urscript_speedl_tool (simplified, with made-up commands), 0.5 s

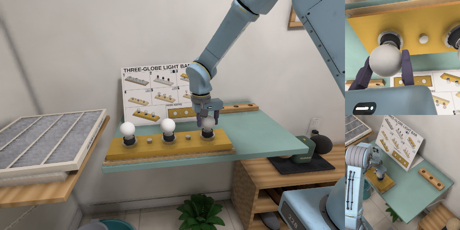R 86 327 596, 0 100 0, -98 0 -18, 54. Camera 432, -3 43 90, 100 6 0

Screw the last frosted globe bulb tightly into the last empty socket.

speedl(in_tool([-0.049, -0.031, 0.001, 0.01, 0.02, 2.25]), a=5)
rq_move(98)
